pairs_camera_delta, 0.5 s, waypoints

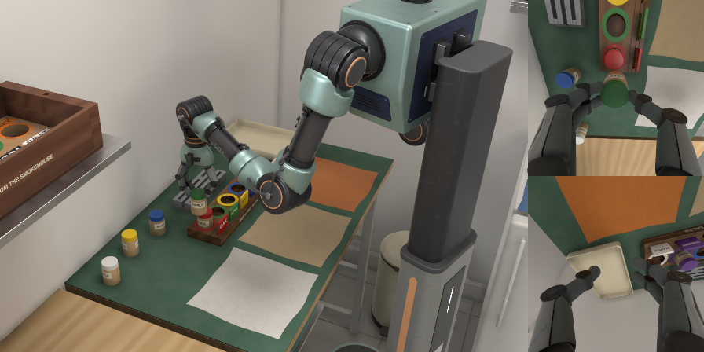R 141 -161 2006, -28 69 67, -61 42 -68, 44, tips 0 -31 146, 12 30 146, -12 30 147. L -174 40 1676, -1 84 54, 91 24 -35, 32, tips 0 24 145, 12 -24 146, -12 -25 146. Base. Camera 1106, 2 -84 -54

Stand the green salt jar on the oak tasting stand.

R: position x=+1 y=+0 z=+0 rotation rx=+0.0 ry=+0.0 rz=+0.0 grip=+1 thumb thumb_x=+0 thumb_y=+1 thumb_z=+0 index index_x=+0 index_y=+0 index_z=+0 middle middle_x=+0 middle_y=+1 middle_z=+0 | L: position x=+38 y=-41 z=+84 rotation rx=+0.1 ry=+0.0 rz=+0.1 grip=-15 thumb thumb_x=+0 thumb_y=-16 thumb_z=-6 index index_x=+0 index_y=+13 index_z=-4 middle middle_x=+0 middle_y=+14 middle_z=-4 | base forward=+0 left=+0 turn_left=+0.0
